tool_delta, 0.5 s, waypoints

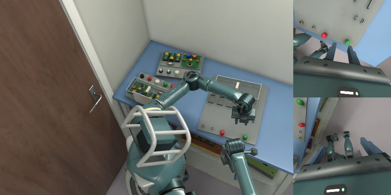R 171 1375 488, 0 100 0, 28 0 -96, 110. L 271 1485 753, -1 100 0, 98 1 -22, 36. Base. Camera 2477, -13 84 53, 99 15 0

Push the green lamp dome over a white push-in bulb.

R500500500 L476535567500499501500 B500500500
